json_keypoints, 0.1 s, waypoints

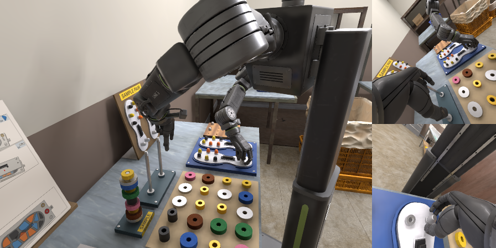R 165 14 42, 1 1 -100, -98 18 -1, 26, tips 12 20 104, 20 59 105, 5 58 105, -8 34 56, -18 32 50. L 264 342 238, 0 0 -100, -54 84 0, 38, tips 13 -5 104, 12 -73 105, 5 -36 63, -9 -33 55, -18 -33 50. Base. Camera -195 779 572, 61 -69 -40, -76 -65 -3
{"right": {"points": [163.5, 13.6, 161.8, 187.6, 10.3, 42.1, 142.3, 18.4, 41.6], "thumb": [12.3, 19.9, 104.2], "index": [19.8, 58.7, 104.9], "middle": [5.1, 58.2, 104.8], "ring": [-8.3, 34.0, 55.7], "little": [-17.9, 32.3, 50.1]}, "left": {"points": [263.7, 342.1, 357.6, 248.0, 366.0, 237.6, 279.0, 317.4, 237.6], "thumb": [12.6, -4.6, 104.3], "index": [12.4, -73.5, 105.2], "middle": [5.5, -36.2, 62.6], "ring": [-8.8, -33.4, 55.2], "little": [-18.3, -32.6, 49.9]}, "base": [0.0, 0.0, 0.000]}

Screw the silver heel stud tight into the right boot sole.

{"right": {"points": [164.4, 15.2, 163.5, 184.0, 20.5, 43.6, 145.8, 10.0, 43.5], "thumb": [12.3, 23.2, 104.2], "index": [19.8, 55.5, 104.9], "middle": [5.2, 54.9, 104.8], "ring": [-8.3, 33.2, 55.2], "little": [-17.3, 32.3, 49.4]}, "left": {"points": [263.0, 342.7, 357.7, 247.6, 366.2, 237.5, 278.7, 317.1, 237.9], "thumb": [12.2, -3.9, 104.3], "index": [12.2, -74.2, 105.3], "middle": [5.5, -36.2, 62.7], "ring": [-8.8, -33.4, 55.3], "little": [-17.7, -32.7, 49.0]}, "base": [-0.1, -0.2, -0.001]}
